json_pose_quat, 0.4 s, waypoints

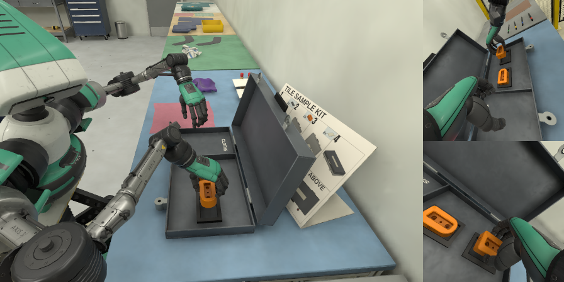R 529 -68 82, 1 0 -100, 100 2 1, 42, tips 15 17 124, 22 74 125, 4 74 126, -13 75 122, -27 70 109. L 480 219 148, 0 -1 -100, -50 87 -1, 64, tips 15 -7 125, 21 -86 126, 4 -86 125, -12 -87 122, -28 -89 109. Base. Camera 500 -592 627, 6 81 -58, 100 -7 0
{"right": {"position": [0.529, -0.068, 0.082], "rotation": [0.003, 0.700, 0.714, 0.005], "gripper": 0.042, "thumb": [0.015, 0.017, 0.124], "index": [0.022, 0.074, 0.125], "middle": [0.004, 0.074, 0.126], "ring": [-0.013, 0.075, 0.122], "little": [-0.027, 0.070, 0.109]}, "left": {"position": [0.480, 0.219, 0.148], "rotation": [0.001, 0.256, -0.967, 0.004], "gripper": 0.064, "thumb": [0.015, -0.007, 0.125], "index": [0.021, -0.086, 0.126], "middle": [0.004, -0.086, 0.125], "ring": [-0.012, -0.087, 0.122], "little": [-0.028, -0.089, 0.109]}, "base": [0.000, 0.000, 0.000]}

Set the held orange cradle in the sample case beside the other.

{"right": {"position": [0.531, -0.073, 0.065], "rotation": [-0.035, 0.696, 0.716, 0.044], "gripper": 0.028, "thumb": [0.016, 0.043, 0.118], "index": [0.021, 0.057, 0.121], "middle": [0.004, 0.066, 0.123], "ring": [-0.013, 0.071, 0.121], "little": [-0.027, 0.069, 0.109]}, "left": {"position": [0.480, 0.219, 0.147], "rotation": [0.001, 0.257, -0.966, 0.003], "middle": [0.004, -0.087, 0.126]}}
